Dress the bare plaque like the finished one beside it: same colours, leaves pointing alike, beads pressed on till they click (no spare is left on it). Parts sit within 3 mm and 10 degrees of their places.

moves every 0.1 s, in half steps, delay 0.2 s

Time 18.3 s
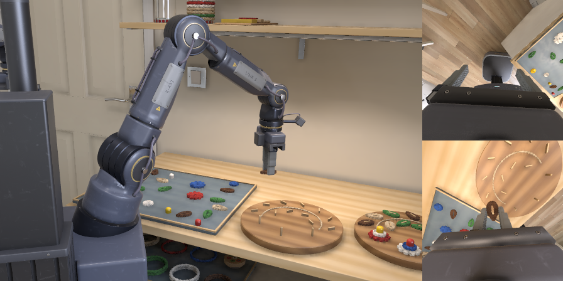C517 R545615544500600500525500403026e486515514 L353580571500600500598500522110e333510496

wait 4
R488514492
R475536484
R462562478
R455580473500502500500
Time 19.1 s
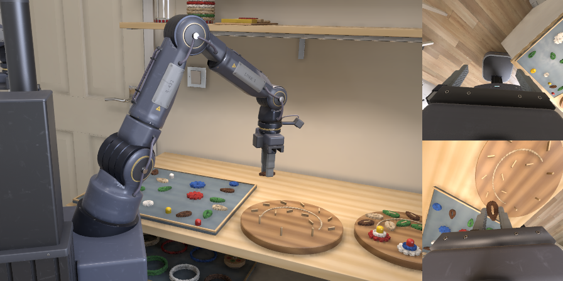C517 R544618544500600500525500403026e486515514 L353580571500600500598500522110e333510496

R459584477
R473572484
R488550492
R495532497
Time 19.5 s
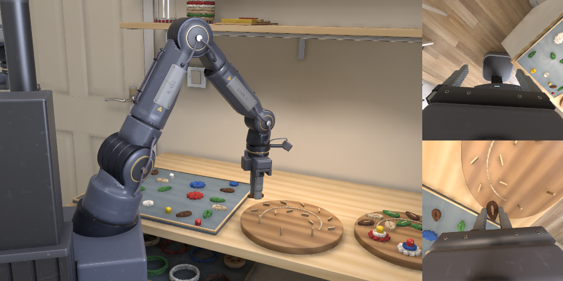C517 R536634539500600499524499403026e488517517 L353580570500600500598500522110e333510496

R497514496
hold
R500498498
hold
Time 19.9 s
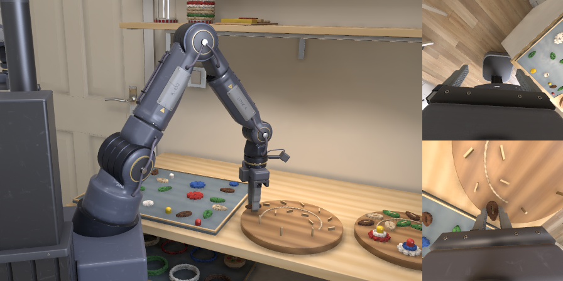C517 R535641539500600499524500403026e491519520 L353580571500600500598500522110e333510496

hold
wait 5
R500502498
R500504498502500500500
R500506498
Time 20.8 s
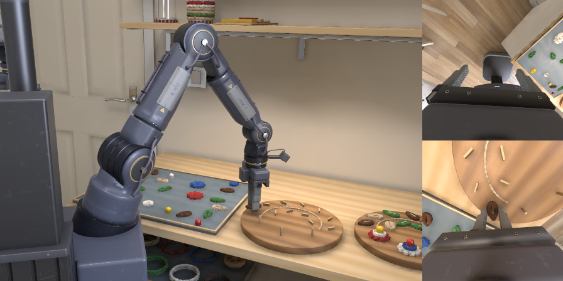C517 R535641539500600500524500403026e491519520 L353580571500600500598500522110e333510496

R500506498
R500508498
R500508498
R498508498
